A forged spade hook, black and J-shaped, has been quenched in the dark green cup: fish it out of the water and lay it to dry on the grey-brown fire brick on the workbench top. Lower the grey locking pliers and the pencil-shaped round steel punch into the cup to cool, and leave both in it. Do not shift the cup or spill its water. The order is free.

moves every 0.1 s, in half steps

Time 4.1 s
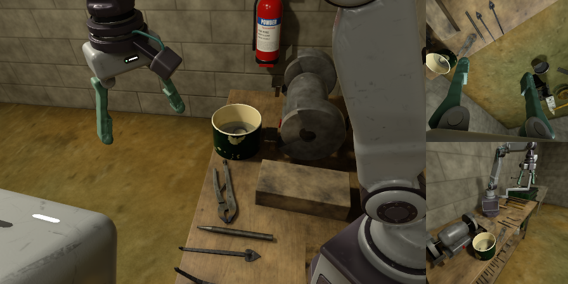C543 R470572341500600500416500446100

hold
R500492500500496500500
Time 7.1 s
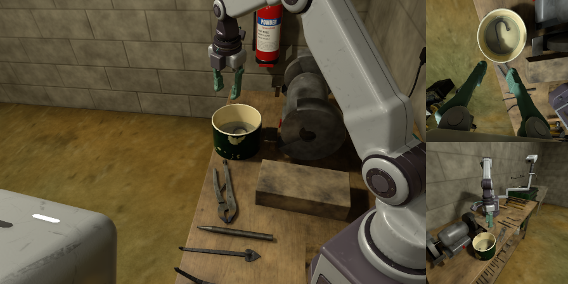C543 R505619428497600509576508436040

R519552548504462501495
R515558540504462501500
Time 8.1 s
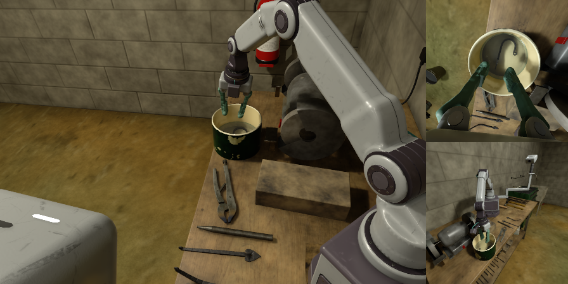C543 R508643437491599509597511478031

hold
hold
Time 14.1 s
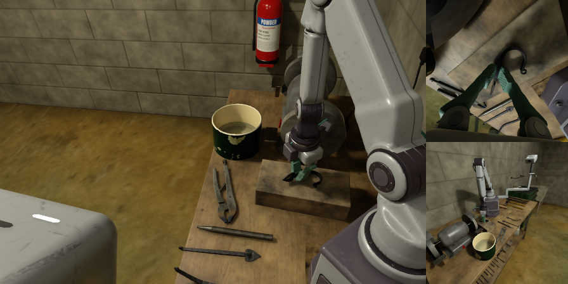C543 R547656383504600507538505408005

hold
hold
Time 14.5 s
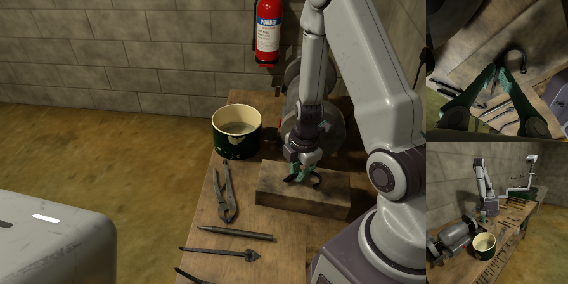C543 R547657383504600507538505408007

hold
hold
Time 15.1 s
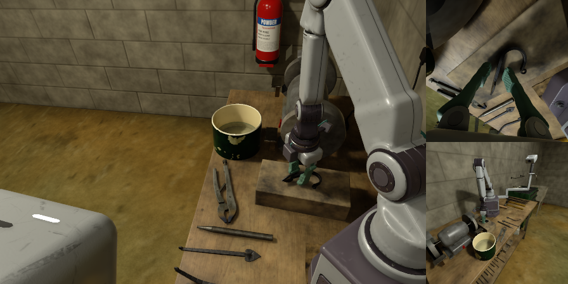C543 R547656383504600507539505408024

R500468500499488504500
R500446500500482506500
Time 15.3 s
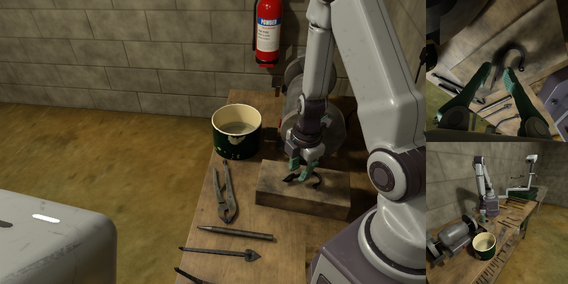C543 R547652383501600507544506410024

R497430500499476507500
R496434499498476506500
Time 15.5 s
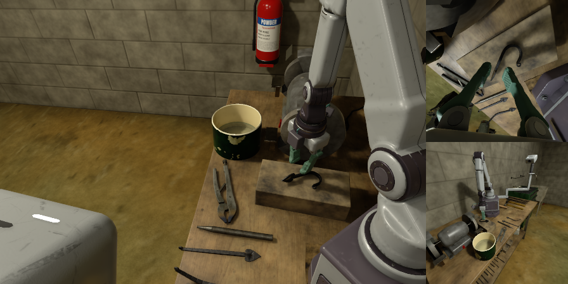C543 R547646383498600507550507414024

R499450499497480500500
R500460500498484496500
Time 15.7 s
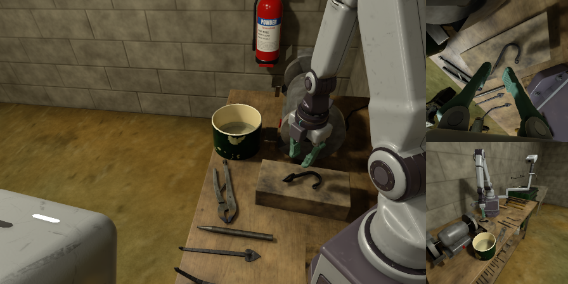C543 R547639383498600506558506418024

R501460501498486496500
R500460500500486497500
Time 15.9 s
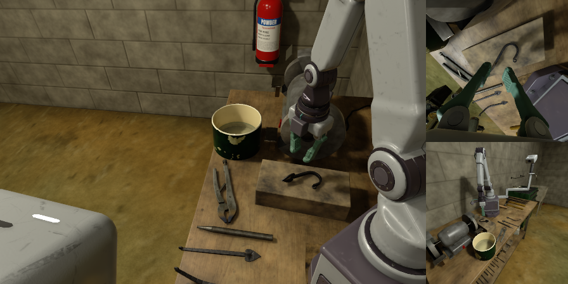C543 R547635383499600506562505421024

R490458502500478497500
R475456504498468496513
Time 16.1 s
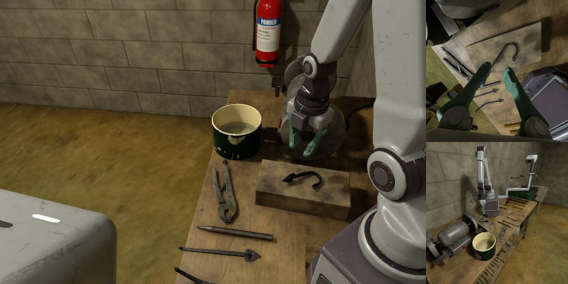C543 R545630383500600506569504428024

R456472507498464496500
R440498508499462499525
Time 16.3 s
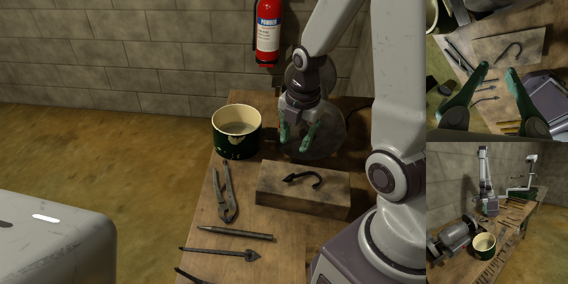C543 R540628384500600505578503438043

R425526509497460500500
R414546512497460500507
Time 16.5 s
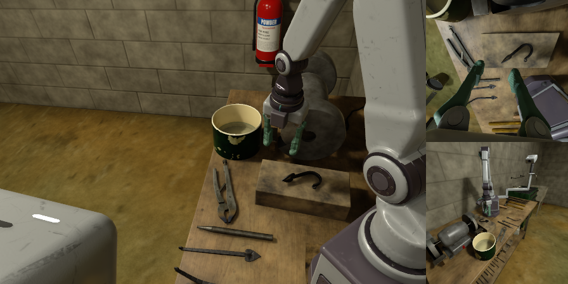C543 R531631385500600504587502450052

R409556513497462500500
R406558513499462501505
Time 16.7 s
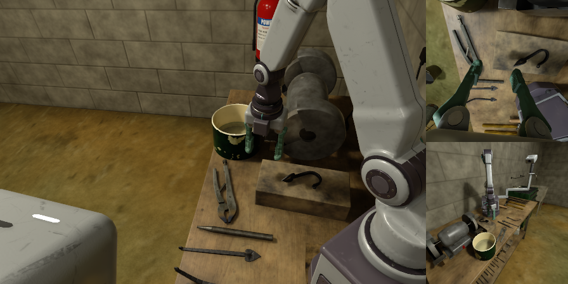C543 R522637387500600503593501463059

R406558513499462501500
R406560513497462500506
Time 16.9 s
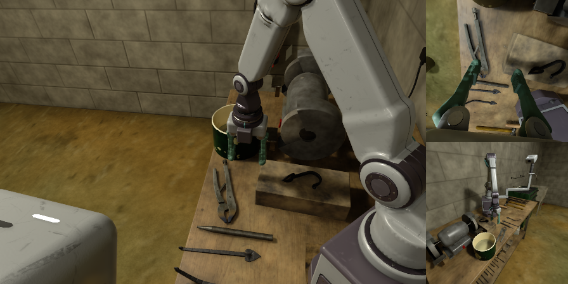C543 R511644388500600502597500477064

R409562513497462500500
R414564512499460501503
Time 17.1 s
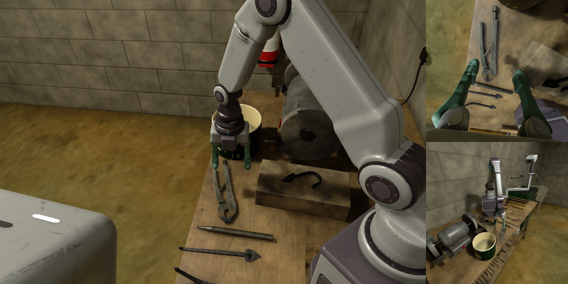C543 R502650389501600501600499491070

R441568509499466501500
R472576505499474501500
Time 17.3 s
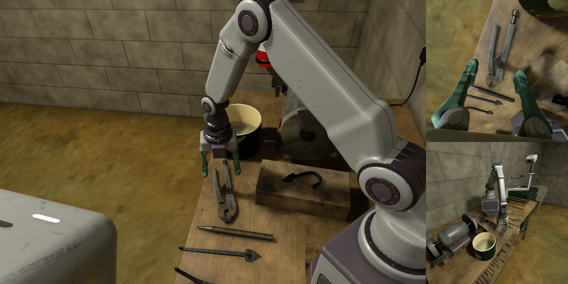C543 R496658390501600500600499503070

R493568502499484501500
R499552501
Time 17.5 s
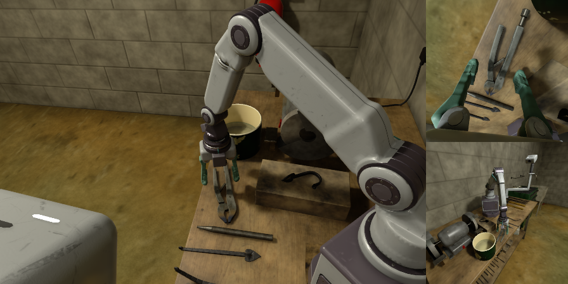C543 R496665390501600499600499508070

R500532500
hold
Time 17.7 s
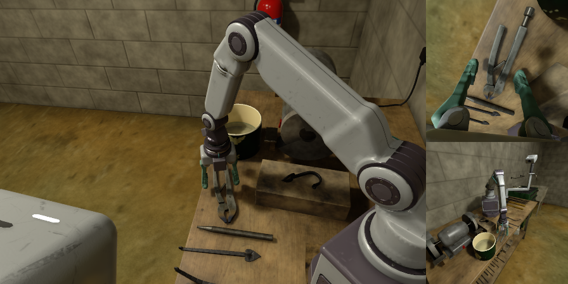C543 R496668390500600500600500508070

hold
R505510497
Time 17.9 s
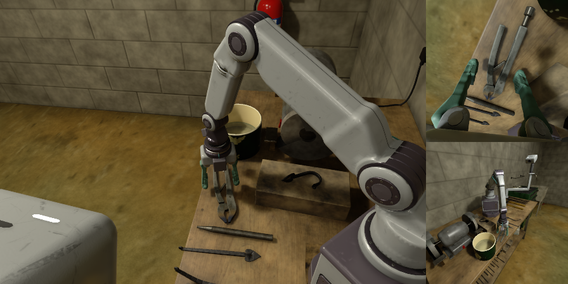C543 R496668390500600500600500508070

R508520494
R507526495
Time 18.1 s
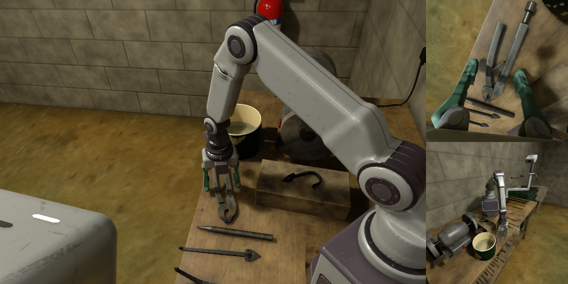C543 R497670389500600500600500508070

R501526499
R500522500
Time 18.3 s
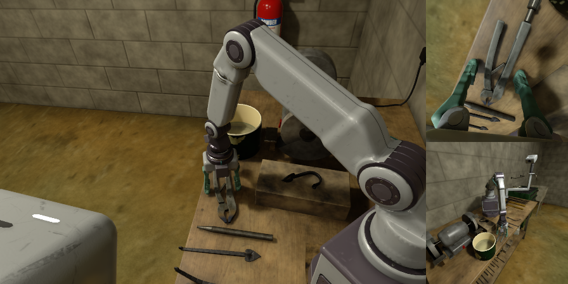C543 R497673389500600500600500508070

R500514500
hold
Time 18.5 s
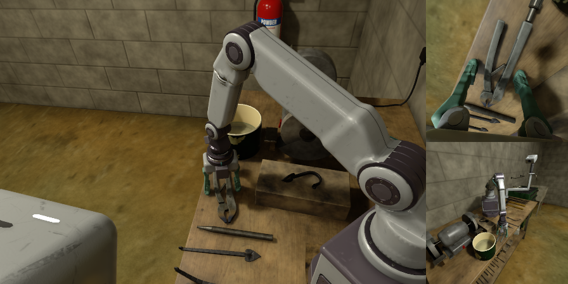C543 R497674389500600500600500508070

R500506500500500500490
R500506500500500500490
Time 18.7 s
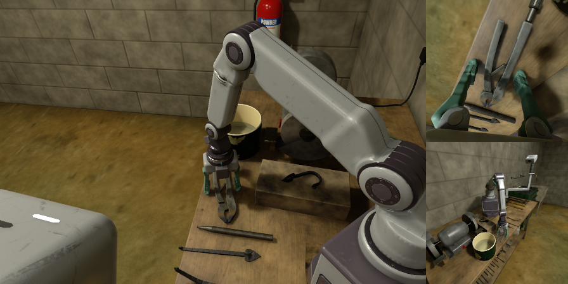C543 R497674389500600500600500508069

R500506500500500500490
R500506500500500500460
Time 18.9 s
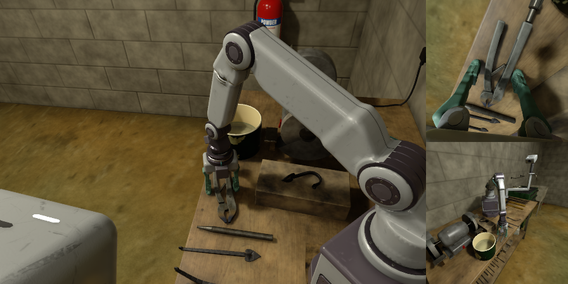C543 R497674389500600500600500508061

R500506500500500500490
R500506500500500500490
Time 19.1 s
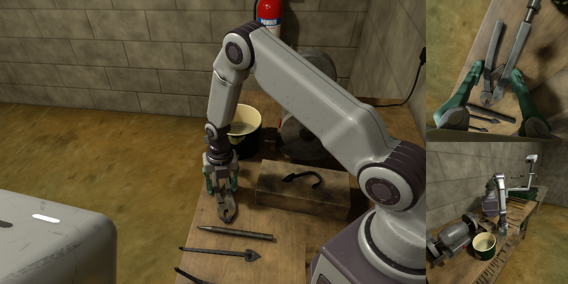C543 R497673389500600500600500508052

R503508500500500500490
R503508500500500500490
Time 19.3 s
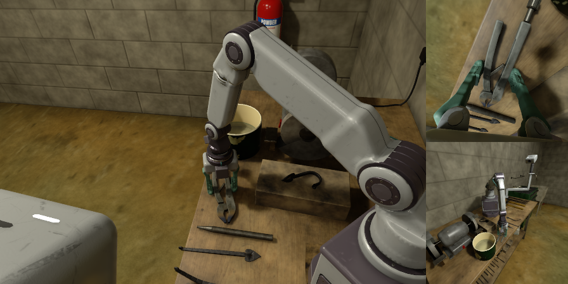C543 R497673389500600500600500508050

R501508499500500500490
R501508499500500500490
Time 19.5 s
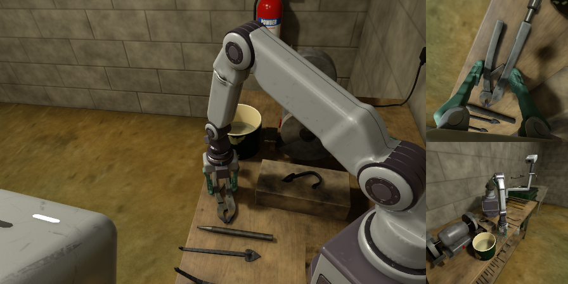C543 R497673389500600500600500508049

R501508499499500499490
hold
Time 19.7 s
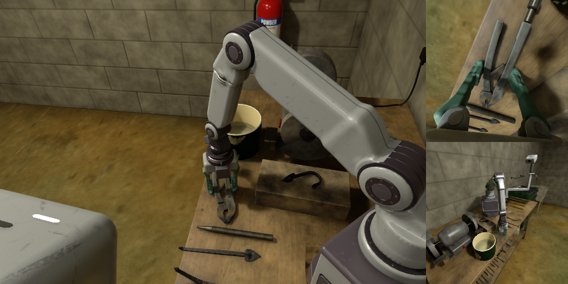C543 R497673389500600500600500508049

hold
R501494499
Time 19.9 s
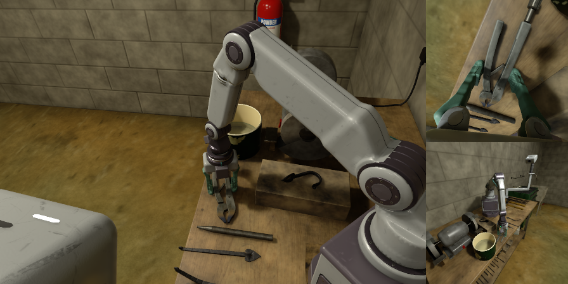C543 R497673389500600500600500508049

R500480500
R499456501
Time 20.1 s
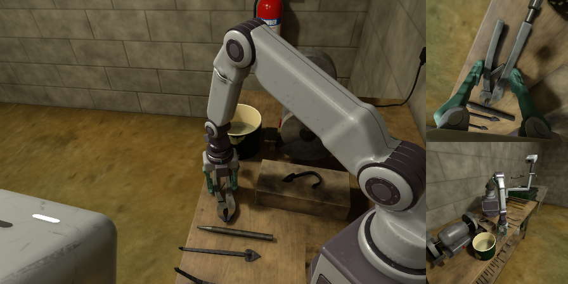C543 R497671389500600500600500508049

R497436500
R497426500
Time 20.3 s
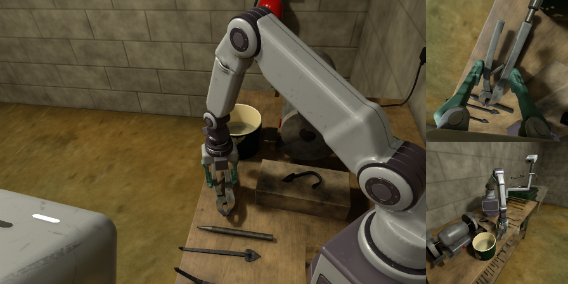C543 R497666389500600500600500508049

R500430500500500500500
R500446500
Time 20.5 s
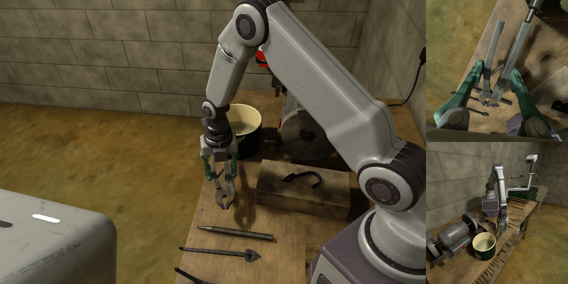C543 R497657389500600500600500508049

R500464500
R500480500
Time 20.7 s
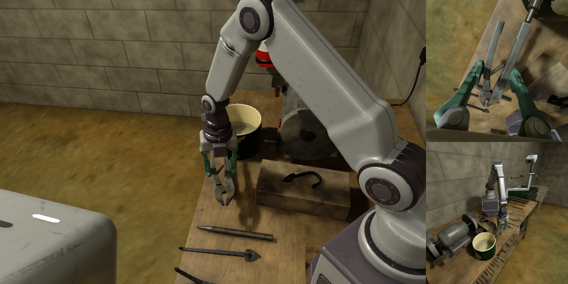C543 R497654389500600500600500508049

hold
hold
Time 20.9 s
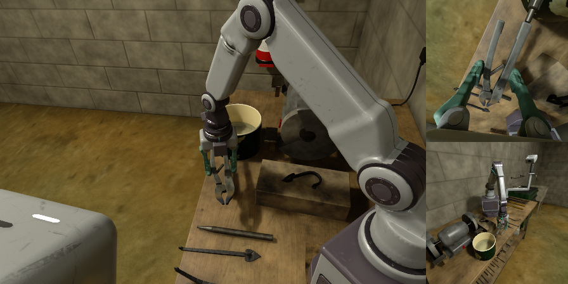C543 R497653389500600500600500508049

hold
R500482500
